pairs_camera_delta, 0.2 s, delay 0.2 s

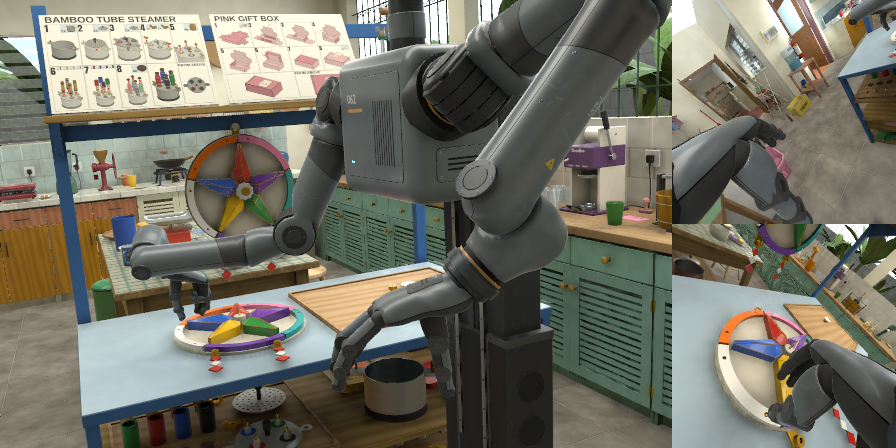R -361 217 1532, 5 98 18, 65 -17 74, 35, tips 16 21 124, 26 73 125, 6 73 125, -13 40 67. L 66 173 699, -13 97 20, 99 15 -7, 96, tips 17 13 122, 29 -106 123, 6 -107 125, -18 -107 121. Base. Camera 1381, -7 -98 -18

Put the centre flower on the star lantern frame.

R: position x=+68 y=-13 z=+45 rotation rx=-0.2 ry=-2.4 rz=-0.3 grip=+28 thumb thumb_x=+1 thumb_y=-14 thumb_z=+0 index index_x=+2 index_y=+14 index_z=+0 middle middle_x=+0 middle_y=+14 middle_z=+0 ring ring_x=+0 ring_y=+0 ring_z=+0 | L: position x=+0 y=+0 z=+0 | base forward=+0 left=+0 turn_left=+0.0
